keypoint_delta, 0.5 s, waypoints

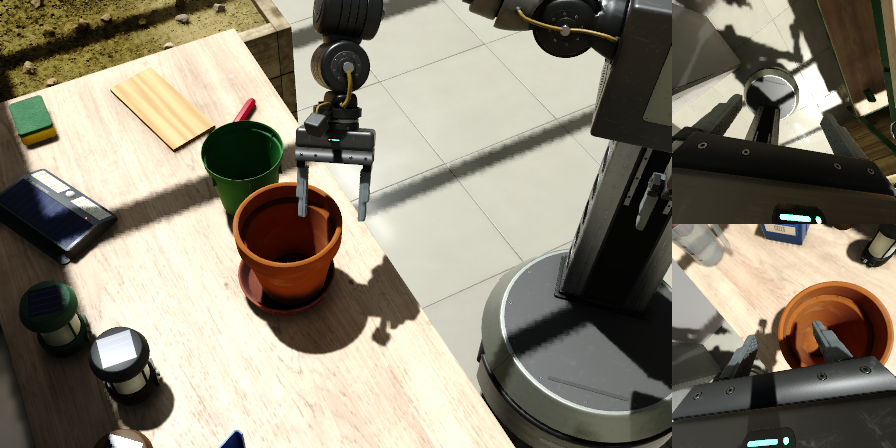R -18 918 741, -6 78 -63, -99 2 12, 76. L 472 883 672, 0 100 0, -95 0 31, 110. Camera 1111, -1 79 61, 100 1 0

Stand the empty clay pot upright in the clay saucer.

R435472450502550591514551639 L500500501
